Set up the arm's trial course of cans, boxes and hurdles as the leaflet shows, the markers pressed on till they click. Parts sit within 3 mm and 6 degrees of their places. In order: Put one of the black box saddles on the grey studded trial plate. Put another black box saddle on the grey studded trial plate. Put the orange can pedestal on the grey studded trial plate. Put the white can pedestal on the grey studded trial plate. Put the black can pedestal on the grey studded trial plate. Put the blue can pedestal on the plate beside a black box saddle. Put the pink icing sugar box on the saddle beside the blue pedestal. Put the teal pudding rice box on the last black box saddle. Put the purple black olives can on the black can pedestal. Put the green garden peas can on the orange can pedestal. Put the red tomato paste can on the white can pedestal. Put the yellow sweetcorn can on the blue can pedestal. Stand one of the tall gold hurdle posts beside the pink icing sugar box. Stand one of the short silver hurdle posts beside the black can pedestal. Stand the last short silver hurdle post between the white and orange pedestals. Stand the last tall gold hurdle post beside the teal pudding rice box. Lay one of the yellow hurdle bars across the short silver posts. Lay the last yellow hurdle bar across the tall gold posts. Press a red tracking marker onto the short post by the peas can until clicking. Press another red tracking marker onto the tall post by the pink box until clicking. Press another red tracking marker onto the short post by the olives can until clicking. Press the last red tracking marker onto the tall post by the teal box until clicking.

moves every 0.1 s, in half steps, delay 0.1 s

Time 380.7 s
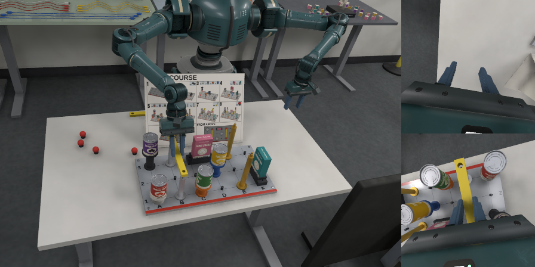C541 R509702448512591461404501471021e452639524 L633703541501600500405500469052e674626600

R500510500
R500510500
R500510500
R500510500
R500512500
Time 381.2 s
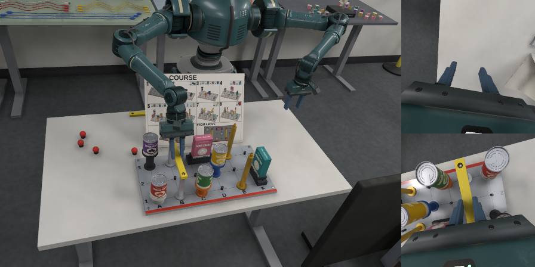C541 R509705448513591461404501471021e452640524 L633703541501600500405500469052e674626600

R500510500
R500506500
hold
hold
R500502500500500500513
R500496500
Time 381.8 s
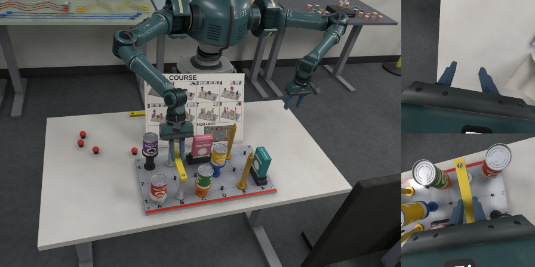C541 R509706448513591461404501471021e452641524 L633703541500600500405500469052e674626600

R498476501
R498452505500498500503
R493442525500490500500
R488442544500480500500
R478446563500470500500
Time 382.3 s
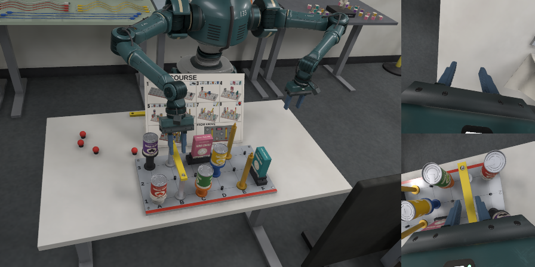C541 R508697452514591462406500466032e446637528 L633704541500600500405500469052e674626600

R475450575500464500500
R471454583500462500500
R471454583502462499500
R472456585502462499500
R474456584502462499500
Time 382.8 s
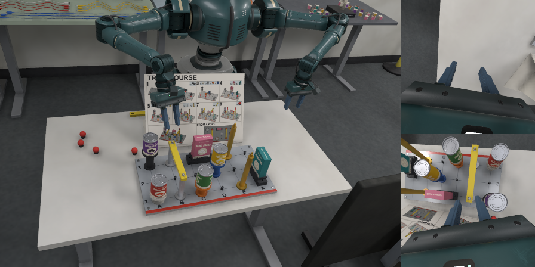C541 R502684471525591467420500440032e433635540 L633703541500600500405500469052e674626600

R472456585503462501500
R471454583501460502500
R472454585500460500500
R472454585502462499500
R470454586502462499500
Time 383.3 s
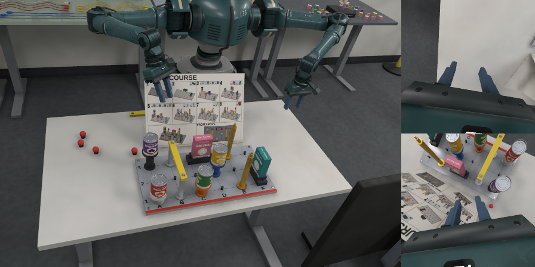C541 R493671496535591478449499414032e420635561 L633703541500600500405500469052e674626600

R470458586502462499500
R470466586503460501500e481514555
R470478586503460501500e485522554 Le500504500
R469488584502462499500
R469496584502462499500
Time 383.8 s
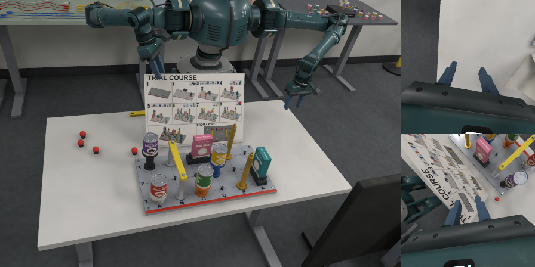C541 R485662519540591492482499402032e415639577 L633703541501600500405500469052e674626600

R470500586503462501500
R471504581500462500500e496528560
R475516571500468500500
R479534558503474501500
R482562546503478501500
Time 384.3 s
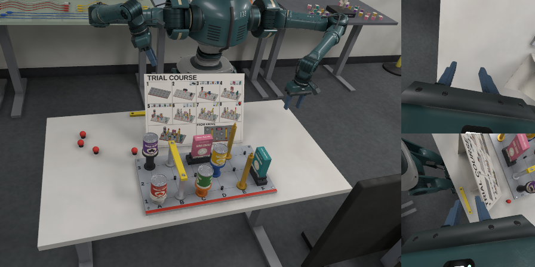C541 R478664540540591504514499401032e414645594 L633703541500600500405500469052e674627600

R486586534502484499500e509520563
R490600523500490500500
R495606513500494500500
R496608506e504498526
R498606501e501496508
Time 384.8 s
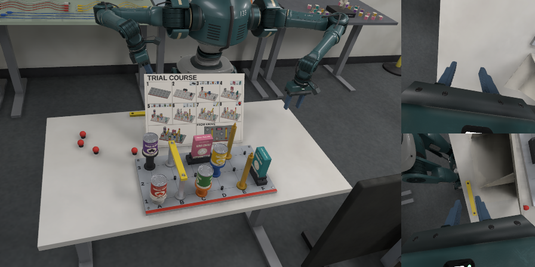C541 R475689547540591510525500403032e416647607 L633704541500600500405500469052e674626600

R498608501e499496498
R498608501e498498486
R500602500e495492472
R499592498e491476456
R498574501e491468452
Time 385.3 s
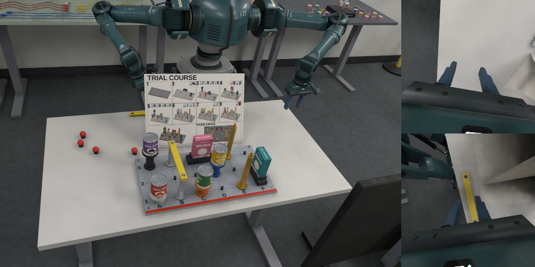C541 R475718547540591510525500403032e415645600 L633703541501600500405500469052e674626600

R498552501e495476457
R499526498e498490475
R500508500
hold
hold
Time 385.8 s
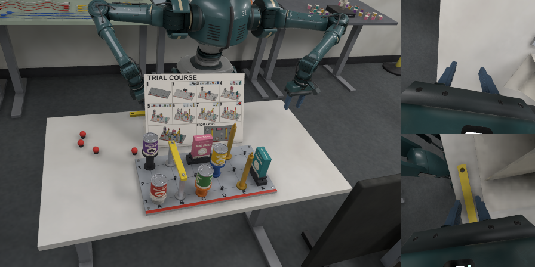C541 R475728547539591510525500403032e414641595 L633704541501600500405500469052e674626600

hold
hold
hold
R501498497
hold
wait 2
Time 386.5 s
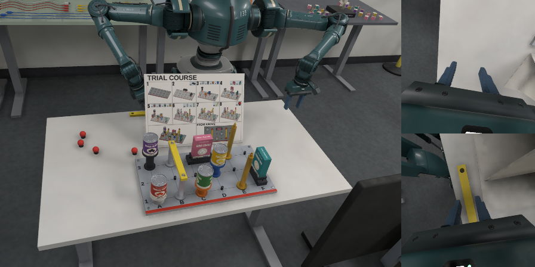C541 R475728546540591510525500403032e414641594 L633703541501600500405500469052e674626600

R500514500e499490481
R500526500e499484466
R498530501e500486463
R498528501500500500467e501488465
R500520500e501492471
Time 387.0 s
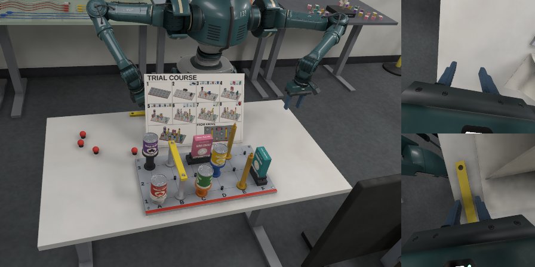C541 R475734546540591510525500403032e414638587 L633703541501600500405500469052e674626600

R500508500e500494485
hold
hold
hold
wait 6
R499480503
